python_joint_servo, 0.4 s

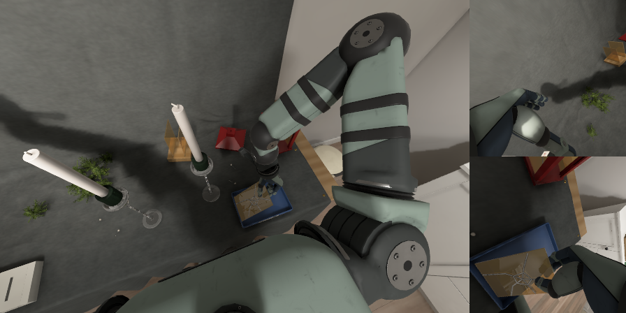R joints 124 25 35 136 50 -16 83, 272 -181 103, -35 46 -81, -2 -87 -49, 9, tips 13 28 104, 20 49 105, 4 50 105, -9 35 48. L joints 167 40 -39 42 -64 -76 0, 418 553 520, 0 0 -100, -98 19 0, 81, tips 13 10 103, 18 -89 104, 3 -90 105, -11 -90 102. Torso joints 769. Base. Head -20 59. Camera 117 -21 687, 48 -18 -86, -34 -94 0
right.servo_j([2.162, 0.433, 0.617, 2.368, 0.872, -0.272, 1.454])
right.gripper.move(0.009)
right.move_thumb(0.013, 0.028, 0.104)
right.move_index(0.020, 0.049, 0.105)
right.move_middle(0.004, 0.050, 0.105)
right.move_ring(-0.009, 0.035, 0.048)
left.servo_j([2.913, 0.698, -0.682, 0.736, -1.116, -1.318, 0.005])
left.gripper.move(0.081)
left.move_thumb(0.013, 0.010, 0.103)
left.move_index(0.018, -0.089, 0.104)
left.move_middle(0.003, -0.090, 0.105)
left.move_ring(-0.011, -0.090, 0.102)
torso.move(0.769)
base.move(0.000, 0.000, 0.000)
head.move(-0.348, 1.030)

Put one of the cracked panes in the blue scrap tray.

right.servo_j([2.055, 0.346, 0.547, 2.312, 0.914, -0.182, 1.483])
right.gripper.move(0.048)
right.move_thumb(0.013, 0.009, 0.104)
right.move_index(0.020, 0.070, 0.105)
right.move_middle(0.006, 0.073, 0.104)
right.move_ring(-0.008, 0.034, 0.055)
left.servo_j([2.912, 0.699, -0.681, 0.735, -1.115, -1.319, 0.004])
